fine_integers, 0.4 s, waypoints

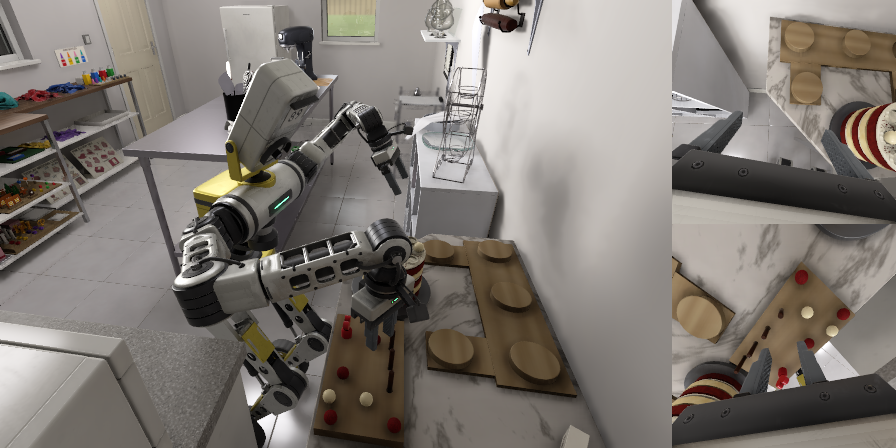R 489 -282 146, 0 0 -100, -39 -92 0, 36. L 374 261 198, 50 4 -87, 9 -100 0, 110. Base. Camera 602 -732 676, -35 77 -53, 91 41 0
48851,-28159,14621,-30731,6310,-23,3629,37350,26060,19829,-30100,-1333,-8068,11000,0,0,0

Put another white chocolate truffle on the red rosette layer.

48792,-33944,8737,-30385,7947,0,3629,37393,26024,19831,-30091,-1336,-8070,11000,0,-4,2
